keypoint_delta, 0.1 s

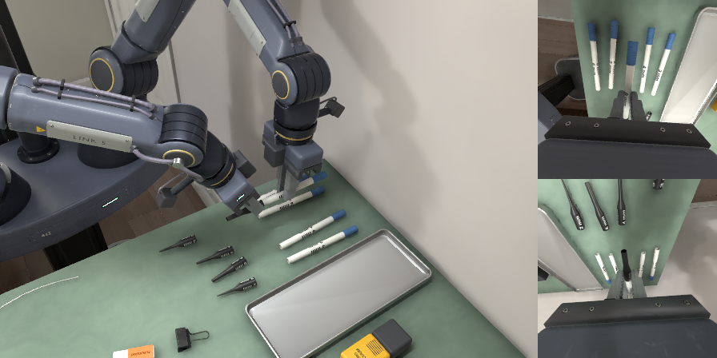R -33 627 581, 40 88 25, -51 0 86, 14. L 25 630 617, -8 99 -6, 53 0 -85, 11. Camera 728, -1 70 72, 100 1 0

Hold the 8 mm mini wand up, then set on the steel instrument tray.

R505501504497498513512498490 L498500499493499508504499490
